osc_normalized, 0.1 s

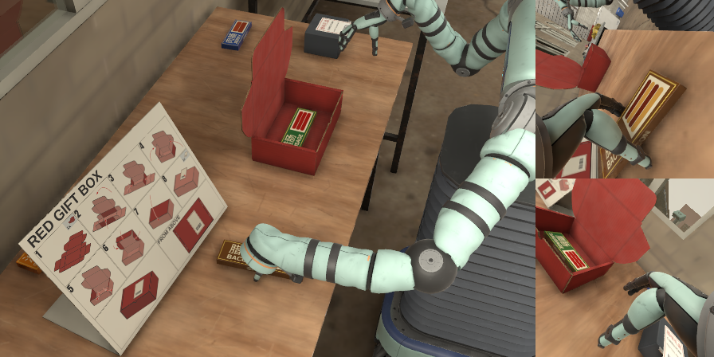R 459 -230 142, 9 13 -99, 97 22 11, 77, tips 12 -6 105, 17 84 106, 4 84 106. L 502 430 15, 25 2 -97, -9 100 0, 78, tips 13 6 105, 18 -84 105, 4 -84 106. Base. Camera 249 1127 1033, 23 -66 -72, -94 -33 0

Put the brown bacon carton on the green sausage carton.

[0.000, 0.000, 0.000, 0.000, 0.000, 0.000, -0.93, 0.000, 0.000, 0.000, 0.000, 0.000, 0.000, 0.000, 0.000, 0.000, 0.000, 0.000, 0.000, 0.000, 0.000, 0.000, -0.72, 0.000, -0.013, 0.000, 0.000, 0.019, 0.000, 0.000, 0.013, 0.000, 0.000, 0.000, 0.000]
